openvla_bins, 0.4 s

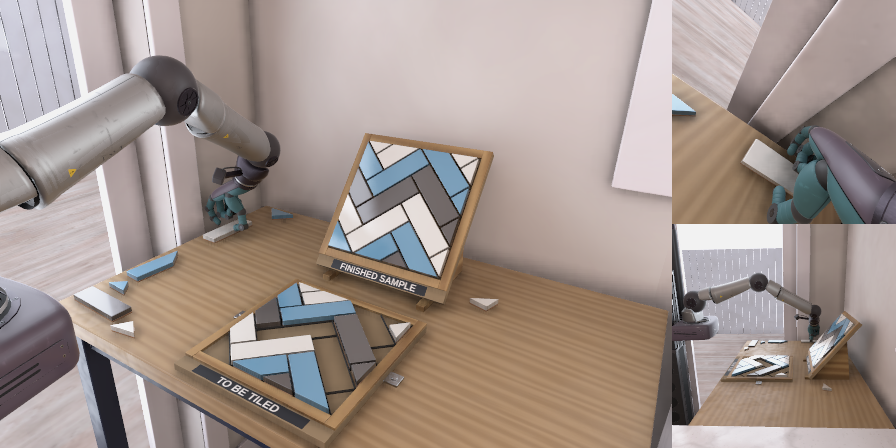R -255 12 1213, 1 92 39, -81 -22 54, 30, tips 16 16 107, 16 78 108, 6 44 74, -10 40 66, -21 39 59. Base. Camera 501, 0 -92 -40

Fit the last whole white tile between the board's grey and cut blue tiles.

128 128 128 128 128 128 77 129 130 128 129 126 128 128 128 128 128 128 128 128 128 128 128 128 128
